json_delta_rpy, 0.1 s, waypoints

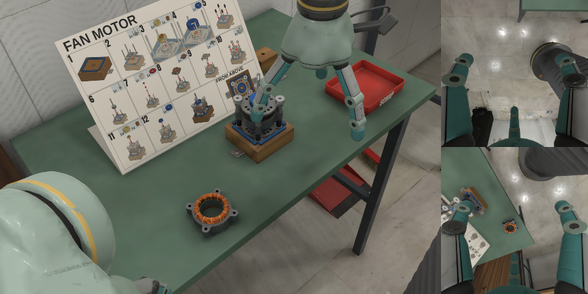R 441 -105 276, 0 0 -100, -1 100 0, 142, tips 0 -81 147, 70 41 147, -70 41 147. L 539 291 231, 0 0 -100, 0 -100 0, 142, tips 0 82 147, 71 -41 147, -71 -41 147. Base. Camera 377 362 676, 29 -63 -72, -93 -35 -7

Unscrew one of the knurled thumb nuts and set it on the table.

{"right": {"position": {"x": 22.7, "y": -23.8, "z": -9.1}, "rotation": {"roll": 0.0, "pitch": 0.1, "yaw": 13.5}, "grip": 0.88, "thumb": {"thumb_x": 0.0, "thumb_y": 12.0, "thumb_z": 0.0}, "index": {"index_x": -10.0, "index_y": -6.0, "index_z": 0.0}, "middle": {"middle_x": 10.0, "middle_y": -6.0, "middle_z": 0.0}}, "left": {"position": {"x": 0.6, "y": -0.1, "z": -0.3}, "rotation": {"roll": 0.0, "pitch": -0.1, "yaw": 0.0}}, "base": {"forward": -0.2, "left": 0.2, "turn_left": 0.0}}
